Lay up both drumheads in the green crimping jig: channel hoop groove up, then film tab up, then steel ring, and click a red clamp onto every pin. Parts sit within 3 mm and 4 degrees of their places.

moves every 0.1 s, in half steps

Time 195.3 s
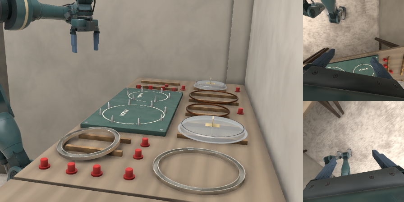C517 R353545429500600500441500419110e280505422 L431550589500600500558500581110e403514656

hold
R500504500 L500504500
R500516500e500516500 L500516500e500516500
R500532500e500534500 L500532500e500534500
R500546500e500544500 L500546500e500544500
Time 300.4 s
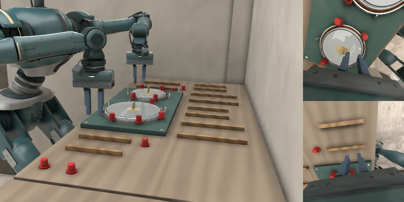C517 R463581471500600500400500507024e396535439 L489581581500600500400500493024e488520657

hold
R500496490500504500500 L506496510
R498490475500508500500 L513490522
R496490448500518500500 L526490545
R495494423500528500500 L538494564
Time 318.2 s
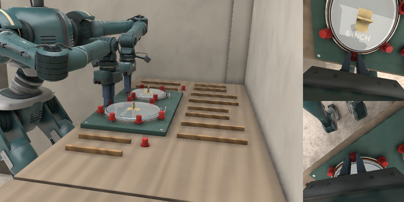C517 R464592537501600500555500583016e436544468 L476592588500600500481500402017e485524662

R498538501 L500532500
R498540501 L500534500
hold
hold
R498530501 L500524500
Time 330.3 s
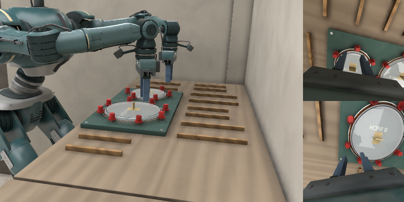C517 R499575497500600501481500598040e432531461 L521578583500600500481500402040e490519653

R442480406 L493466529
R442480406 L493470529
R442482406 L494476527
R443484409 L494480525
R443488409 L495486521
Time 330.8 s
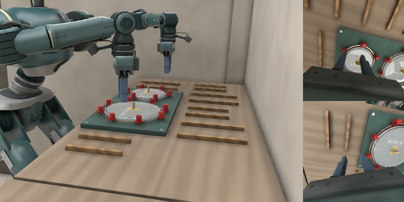C517 R483569473500600501481499598040e413530446 L519570591501600500481500402040e486518659

R445492411 L495492519
R452496423 L497500514
R461502438 L498506510
R475508459 L501508506
R485510476 L500506502
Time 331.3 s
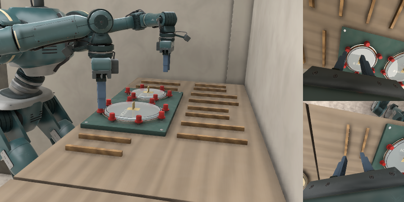C517 R471569453500600501481499598040e399530439 L518569595501600500481500402040e484519662

L500504500
hold
R500502500
hold
hold
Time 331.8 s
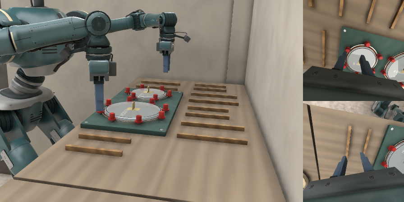C517 R470570452500600501481499598040e398531439 L518570595501600500481500402040e484519662

hold
hold
hold
hold
hold
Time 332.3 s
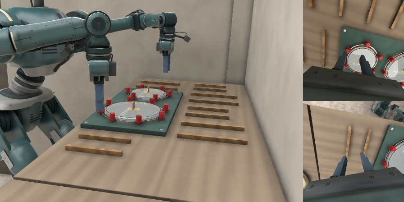C517 R470570452500600501481499598040e398531439 L518570595501600500481500402040e484519662

hold
hold
hold
hold
hold
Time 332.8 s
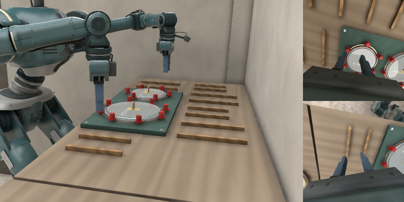C517 R470570452500600501481499598040e398531439 L518570595501600500481500402040e484519662

done
